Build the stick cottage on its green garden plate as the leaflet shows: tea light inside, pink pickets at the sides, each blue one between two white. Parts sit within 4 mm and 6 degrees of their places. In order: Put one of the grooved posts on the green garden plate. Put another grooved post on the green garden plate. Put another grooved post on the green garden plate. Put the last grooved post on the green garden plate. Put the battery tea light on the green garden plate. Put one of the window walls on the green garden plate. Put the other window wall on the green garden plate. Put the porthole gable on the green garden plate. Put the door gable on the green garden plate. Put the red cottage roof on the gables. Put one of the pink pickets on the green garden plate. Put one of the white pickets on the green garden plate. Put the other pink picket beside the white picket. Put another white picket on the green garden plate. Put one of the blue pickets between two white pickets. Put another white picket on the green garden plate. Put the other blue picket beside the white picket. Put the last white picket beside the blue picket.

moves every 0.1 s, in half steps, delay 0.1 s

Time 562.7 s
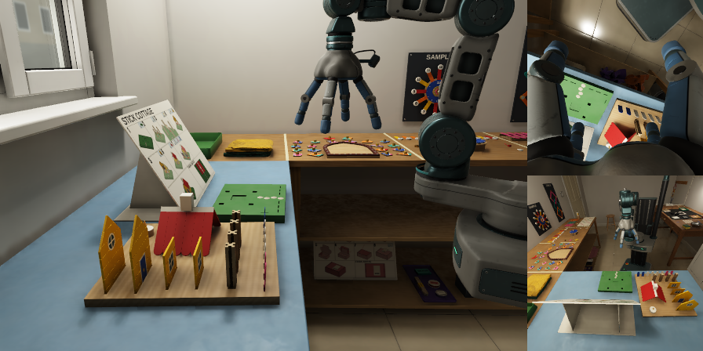C517 R540529473500600500458500409160t500407658i593500658m500593658r407500658e608472456

hold
R500496500
R500484500e500484500
R500470500e500468500
R500456500e500458500
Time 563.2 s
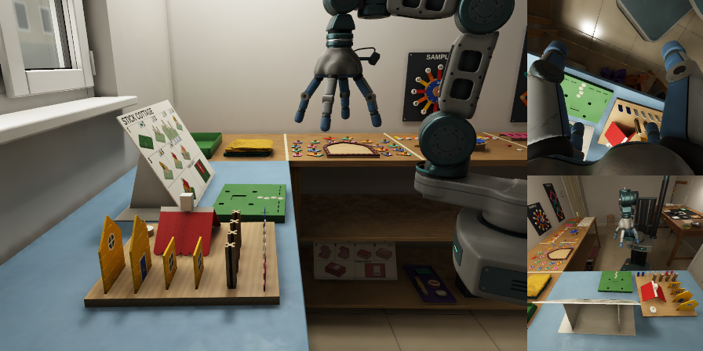C517 R540526473500600500458500409160t500407658i593500658m500593658r407500658e608471456

R500446500e502456504
R500444500e502454504
R500450500e501456501
R500454500e501456499
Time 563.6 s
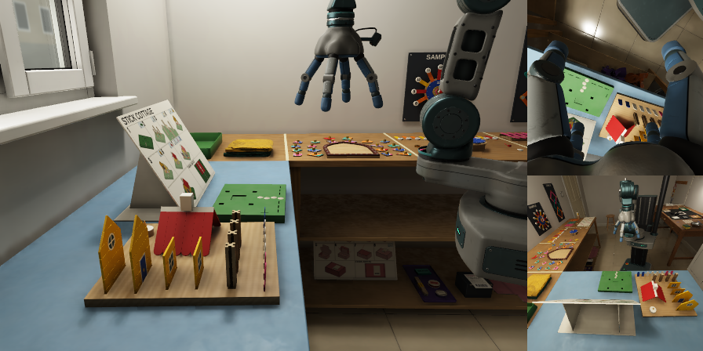C517 R540517473500600501458501409160t500407658i593500658m500593658r407500658e608462457

R501452499e500456497
R501452499e498456496
R501456501e498456496
R500456500e499456499
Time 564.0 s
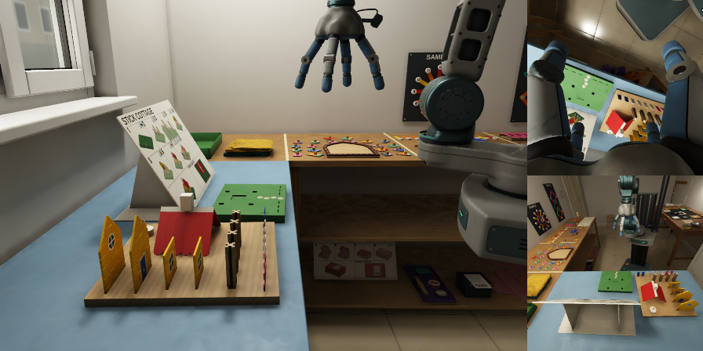C517 R540505473500600500458500409160t500407658i593500658m500593658r407500658e609452456

R500460500e499456499
R500472500e497460497
Re493476502
R500498500e492492503
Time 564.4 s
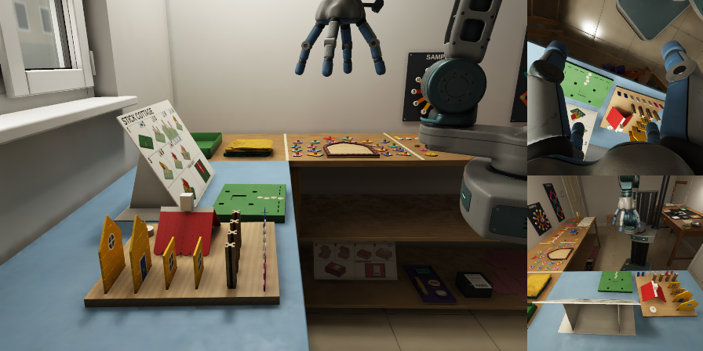C517 R540498473500600500458500409160t500407658i593500658m500593658r407500658e609443456

Re492500503
Re492498503
Re492496503
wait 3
B506500508
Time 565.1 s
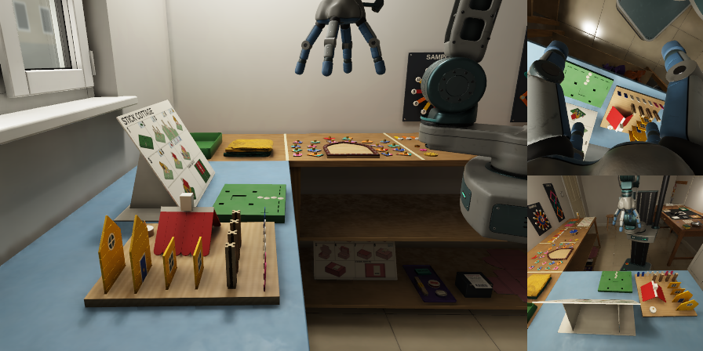C517 R540498473500600500458500409160t500407658i593500658m500593658r407500658e609442456

B518500523
B530501541
R493502499 B540502554
B547503562
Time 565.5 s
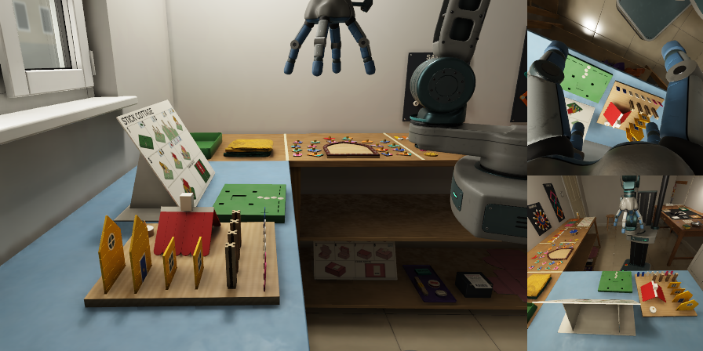C517 R533498471500600500462500407160t500407658i593500658m500593658r407500658e601442456

B550503564
R499500499 B548503562
B543502555
B535502544
